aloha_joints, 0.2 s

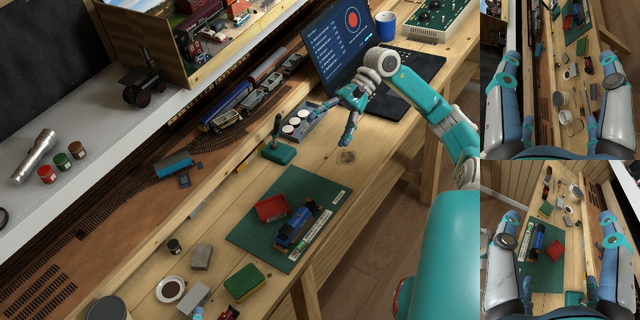R joints 18 65 31 113 -68 86 -104, 399 -370 274, 48 73 -48, 80 -59 -11, 126, tips 0 -73 123, 72 0 123, 0 72 123, -72 0 123. L joints 51 70 1 107 -68 81 -125, 446 271 347, 39 -76 -52, -91 -24 -34, 126, tips 0 73 123, 73 0 123, 0 -73 123, -73 0 123. Torso joints 439. Base. Camera 97 495 1090, 41 -61 -68, -90 -38 -20
[0.894, 1.223, 0.013, 1.871, -1.178, 1.411, -2.188, 1.00, 0.000, 0.073, 0.123, 0.073, 0.000, 0.123, 0.000, -0.073, 0.123, -0.073, 0.000, 0.123, 0.316, 1.137, 0.538, 1.978, -1.181, 1.506, -1.821, 1.00, 0.000, -0.073, 0.123, 0.072, 0.000, 0.123, 0.000, 0.072, 0.123, -0.072, 0.000, 0.123, 0.439, 0.000, 0.000, 0.000]

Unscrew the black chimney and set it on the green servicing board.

[0.891, 1.227, 0.019, 1.882, -1.176, 1.409, -2.181, 1.00, 0.000, 0.073, 0.123, 0.073, 0.000, 0.123, 0.000, -0.073, 0.123, -0.073, 0.000, 0.123, 0.306, 1.137, 0.557, 1.985, -1.175, 1.511, -1.819, 1.00, 0.000, -0.073, 0.123, 0.072, 0.000, 0.123, 0.000, 0.072, 0.123, -0.072, 0.000, 0.123, 0.439, 0.013, -0.001, 0.018]
